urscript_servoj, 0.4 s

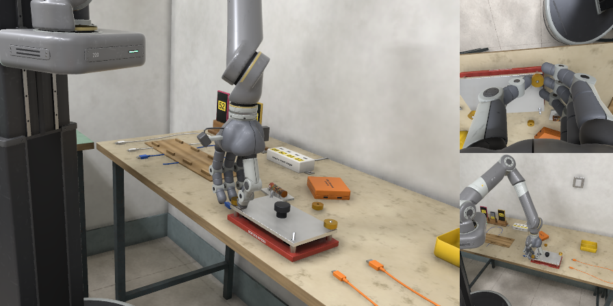R joints -49 61 -42 123 74 42 146, 469 71 65, 0 0 -100, -82 57 0, 22, tips 0 -22 175, 30 18 177, 0 24 178, -30 18 177. Torso joints 887. Base. Camera 874 -800 458, -42 86 -30, 89 46 5
servoj([-0.8563, 1.0588, -0.7394, 2.1495, 1.2876, 0.7361, 2.5421])
rq_move(217)
set_thumb([0.000, -0.022, 0.175])
set_index([0.030, 0.018, 0.177])
set_middle([0.000, 0.024, 0.178])
set_ring([-0.030, 0.018, 0.177])
set_torso([0.887])
set_base([0.000, 0.000, 0.0000])

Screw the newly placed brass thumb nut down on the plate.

servoj([-0.8128, 1.0273, -0.6906, 2.1473, 1.2649, 0.6802, 2.2145])
rq_move(209)
set_thumb([0.000, -0.025, 0.175])
set_index([0.030, 0.021, 0.177])
set_middle([0.000, 0.027, 0.178])
set_ring([-0.030, 0.021, 0.177])
set_base([0.000, 0.000, 0.0001])
